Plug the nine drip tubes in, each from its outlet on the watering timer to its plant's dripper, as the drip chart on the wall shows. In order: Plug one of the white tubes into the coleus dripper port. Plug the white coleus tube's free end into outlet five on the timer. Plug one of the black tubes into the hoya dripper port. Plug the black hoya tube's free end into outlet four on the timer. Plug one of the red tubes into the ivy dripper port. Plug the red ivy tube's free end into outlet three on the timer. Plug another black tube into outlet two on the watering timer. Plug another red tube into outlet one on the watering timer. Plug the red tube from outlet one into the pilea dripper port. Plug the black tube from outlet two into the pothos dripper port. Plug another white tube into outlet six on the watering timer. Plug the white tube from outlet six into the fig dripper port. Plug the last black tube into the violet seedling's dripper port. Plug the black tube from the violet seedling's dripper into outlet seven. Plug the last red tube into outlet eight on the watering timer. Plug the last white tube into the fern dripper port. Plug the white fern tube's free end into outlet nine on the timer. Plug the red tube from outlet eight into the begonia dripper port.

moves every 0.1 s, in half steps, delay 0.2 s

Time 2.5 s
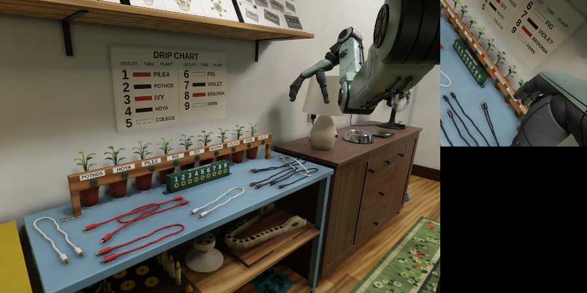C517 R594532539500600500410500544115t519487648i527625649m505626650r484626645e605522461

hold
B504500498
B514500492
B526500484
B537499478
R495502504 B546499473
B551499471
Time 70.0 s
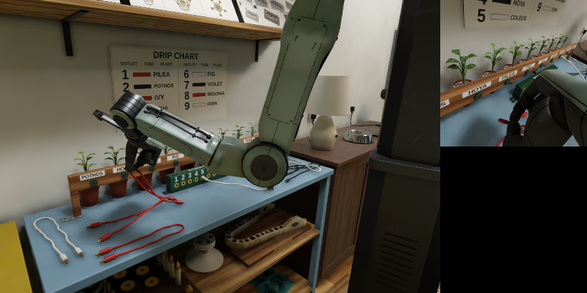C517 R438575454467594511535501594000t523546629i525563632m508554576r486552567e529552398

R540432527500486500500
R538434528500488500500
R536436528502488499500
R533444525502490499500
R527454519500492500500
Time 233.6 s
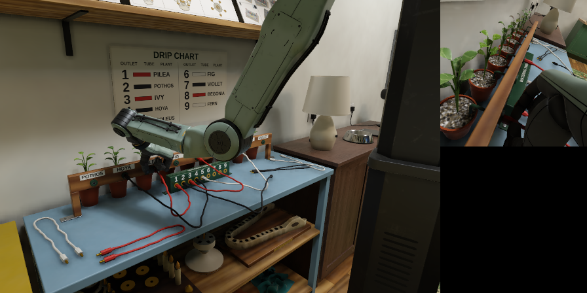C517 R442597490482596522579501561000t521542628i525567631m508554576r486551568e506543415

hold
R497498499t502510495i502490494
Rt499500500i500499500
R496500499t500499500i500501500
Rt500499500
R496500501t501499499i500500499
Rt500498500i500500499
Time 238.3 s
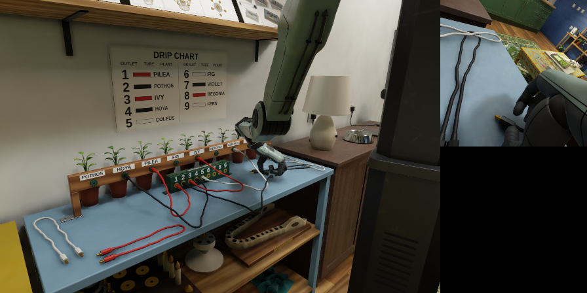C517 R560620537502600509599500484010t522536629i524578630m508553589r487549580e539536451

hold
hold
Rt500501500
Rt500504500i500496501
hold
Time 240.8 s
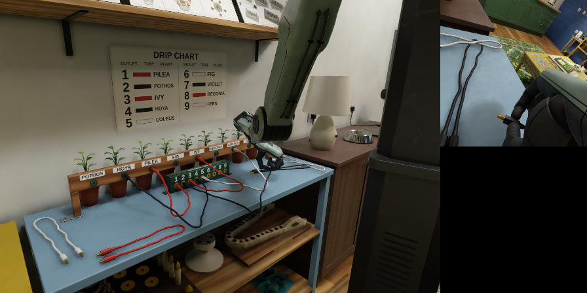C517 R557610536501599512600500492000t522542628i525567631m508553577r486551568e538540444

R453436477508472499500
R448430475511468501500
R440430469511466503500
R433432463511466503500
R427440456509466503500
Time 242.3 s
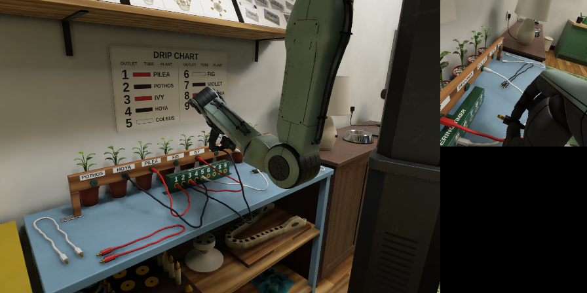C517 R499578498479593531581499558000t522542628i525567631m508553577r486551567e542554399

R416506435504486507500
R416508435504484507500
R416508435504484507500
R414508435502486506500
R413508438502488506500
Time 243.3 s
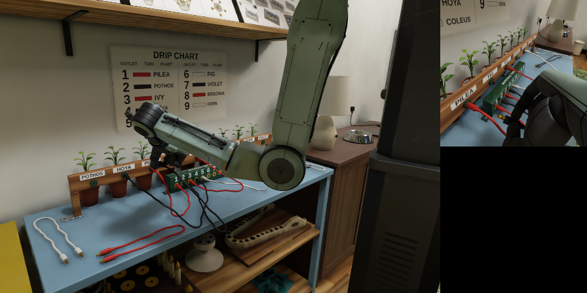C517 R449582462466588533568499574000t522542628i525567631m508553577r486551567e532553397

R400518458492508494500
R404516464492510494500
R412514467492510494500
R419516471492510496500
R431520480492508496500
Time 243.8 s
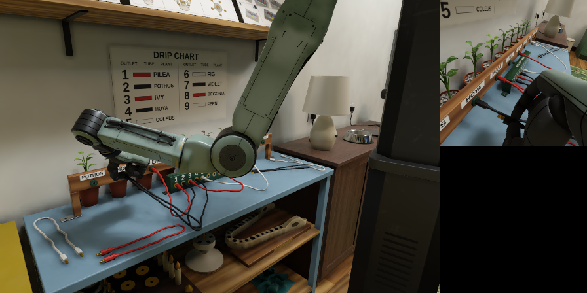C517 R423587451473591531574499568000t522542628i525567631m508553577r486551567e503544399

R442524489495506497500
R449530499496504499500
R461538510496502499500
R477534514
R492516509
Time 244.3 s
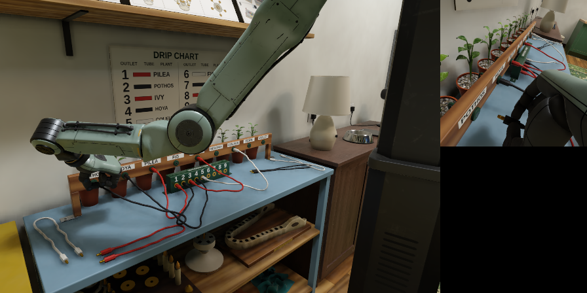C517 R408594449478593529577499563000t522542628i525567631m508553577r486551567e486534400

hold
hold
hold
Rt504517492i504483489m500501499r500501500
hold
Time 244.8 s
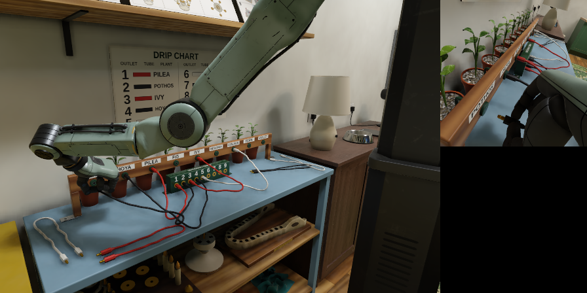C517 R406597450477593528577500563000t522542628i524567631m508553577r486551567e482531401

hold
hold
hold
hold
hold
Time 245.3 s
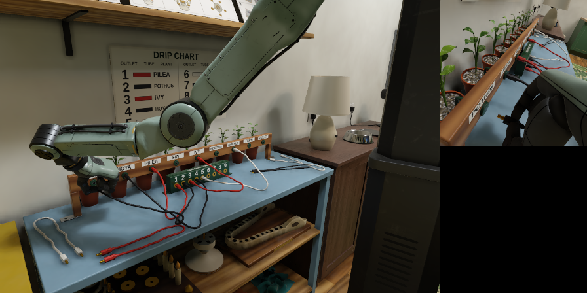C517 R406598450477593528577500563000t522542628i524567631m508554576r486552567e482531401

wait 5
R491494511494502496500
R484490522489504491500
R481492521489504493500
R486496515
R491498511
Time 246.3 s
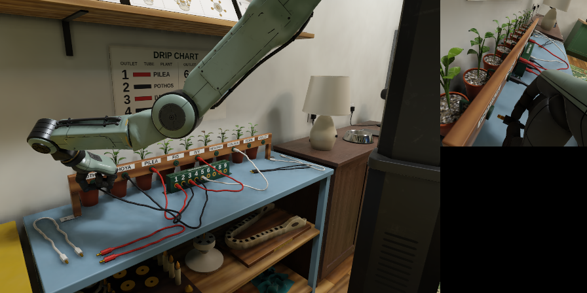C517 R404596453482596523579500562000t522542628i524567631m508554576r486552567e475524404

R494498508
hold
R497498503
hold
hold
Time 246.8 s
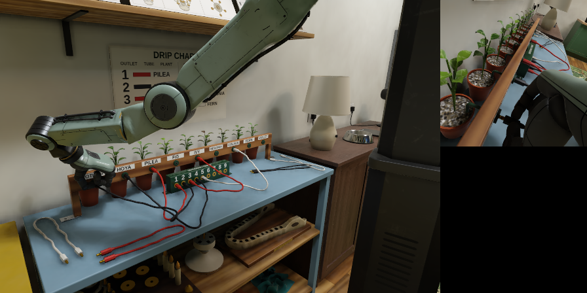C517 R402596455482596523579500562000t522542628i524567631m508554576r486552567e473522406

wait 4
R495500504
R492500507
R488498508
R488498508
R486498509
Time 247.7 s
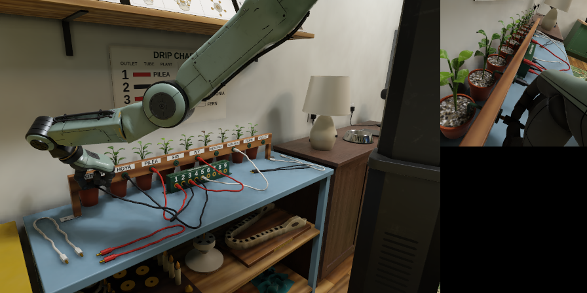C517 R402597455482596523579500562000t522543628i524568631m508554576r486552567e471520406

R485498511
hold
hold
hold
R490496503
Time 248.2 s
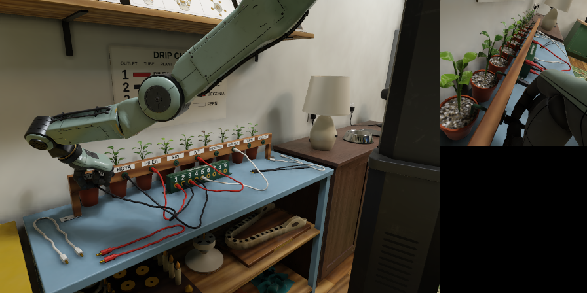C517 R401597457482596523579500561000t522543628i524568631m508554576r486552567e469518407

hold
R497498499
R503500495
R503500495
hold
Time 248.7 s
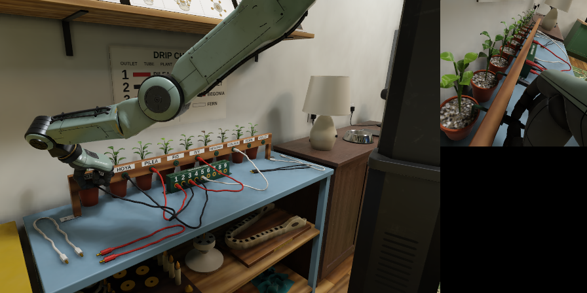C517 R401597457482596523579500561000t522543628i524568631m508554576r486552567e470519407

hold
R499500498t502508496i502491494
R500500500t499500500i500499500
R498500501t500499500i500501500
Rt500499500
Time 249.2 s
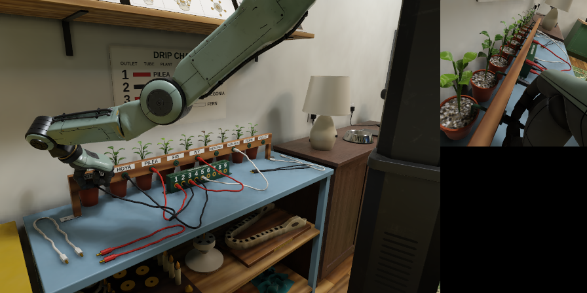C517 R401597456482596523579500562000t523543628i524568631m508554576r486552567e471520407

Rt501499500
R498500501t500499500i500500499
R500496500t500494500i499505499m500500501r500500501
R499488498t500493500i499509499m500499506r500498505
R504472494500498500500t500495500i499509499m500499507r500497508
R509458489500496500500t500499500i500504500m500500507r500497508
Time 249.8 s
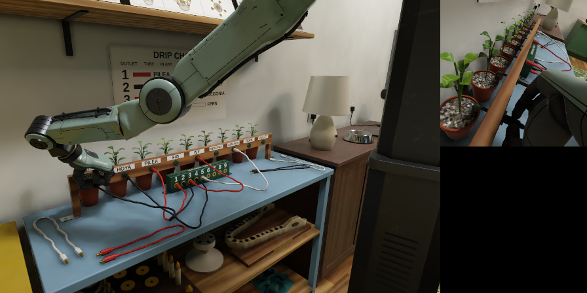C517 R400596456482596523579500562006t522538628i524572631m508554576r486552568e471520407

R514464479500488500500i500499500m499500507r500499506
R515476470500478500500m499499506r500500504
R518484465501474502500m500499505r500500503
R521486462501470502500m500500502
R522488457501466502500m500500502
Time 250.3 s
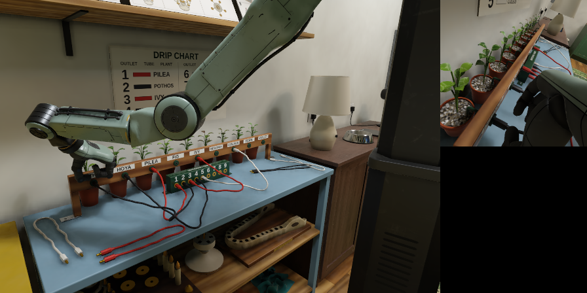C517 R403588452480596520572501569010t522536628i523577630m508553587r487549578e480529403

R519490460501464502500m500500501
R514492466501464502500
R511496469501464502500
R508498472501464502500
R506498473501464502500
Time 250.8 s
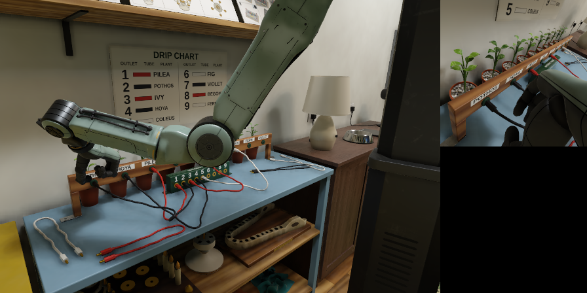C517 R408584440472595512544502590010t522536628i523577630m508552590r487548579e501543397

R507496475499464503500
R505498477499464503500
R503498478499464504500
R503498478499464504500
R503500478499464503500
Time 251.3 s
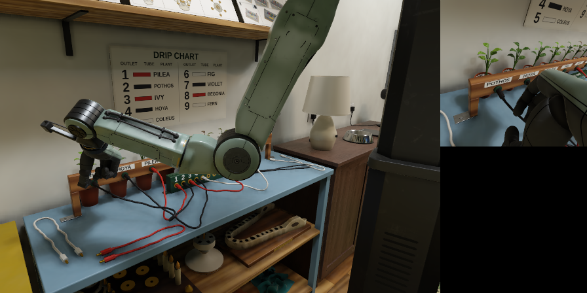C517 R409584432468595501510502599010t522536628i523577630m508552590r487548579e514549396

R501500479499464503500
R500500481499464503500
R500500481499464503500
R500500481499464503500
R500498481497464503500
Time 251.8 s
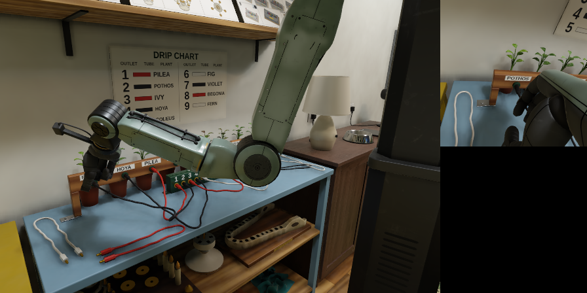C517 R410583426468594489475503597010t522536628i523577630m508552590r487548579e524551396

R500500481496466501500
R498502482498466501500
R498504482498464501500
R498504482496464501500
R496502482497464503500
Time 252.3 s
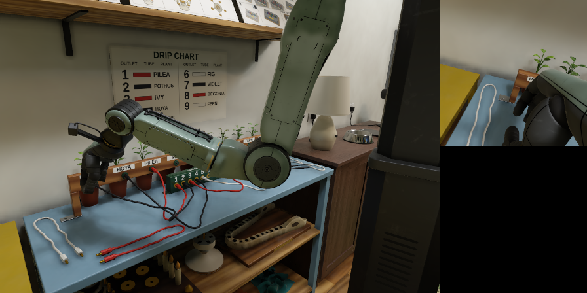C517 R409584420473593477443504582010t522536628i523577630m508552590r487548579e528552397

R495504485499464503500
R495508485498464501500
R495508485496464501500
R493510485496466501500
R493512485497466499500
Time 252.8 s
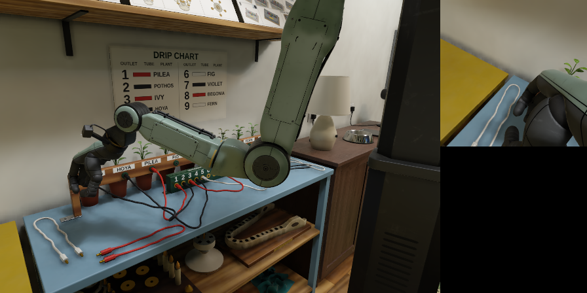C517 R409585415481593468420505560010t522536628i523577630m508552590r487548579e528552398

R492514488497464499500
R488520489498464501500
R486526494498464501500
R482536497497464499500
R479544500497466499500
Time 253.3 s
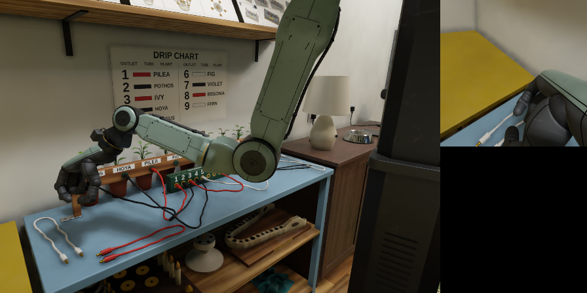C517 R407590411495592461404506526010t522536628i523577630m508552590r487548579e519550403

R478554503498466501500
R480560502498468501500
R487560498498480501500
R494552496500492500500
R499530496
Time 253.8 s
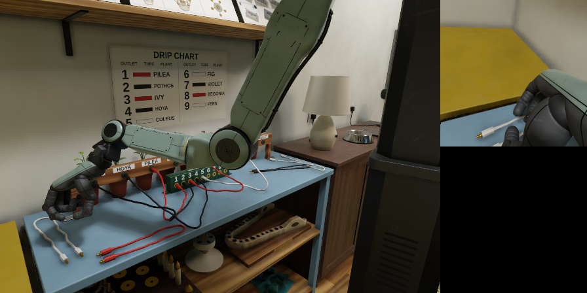C517 R402604411509591459400507494010t522536628i523577630m508552590r487548579e506544409

hold
hold
hold
R501510489t500497500i500503500
R501518477500498500500t500495500i500505500
